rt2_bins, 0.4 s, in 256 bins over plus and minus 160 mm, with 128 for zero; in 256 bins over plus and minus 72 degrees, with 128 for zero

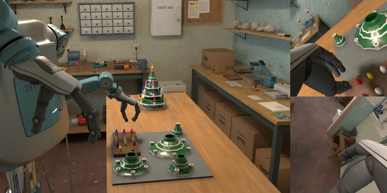R 430 -373 412, 0 0 -100, 100 0 0, 96, tips 15 -12 123, 21 106 124, 4 106 125. L 248 489 111, 0 0 -100, -83 -56 0, 20, tips 16 -29 124, 24 -64 125, 6 -64 125. Base. Camera 714 -821 619, -27 92 -28, 96 28 -2

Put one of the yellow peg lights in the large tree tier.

0 128 128 128 128 128 128 0 128 128 128 128 128 128 128 128 128 128 128 128 128 128 128 203 128 128 128 128 128 128 128 128 128 135 109 128
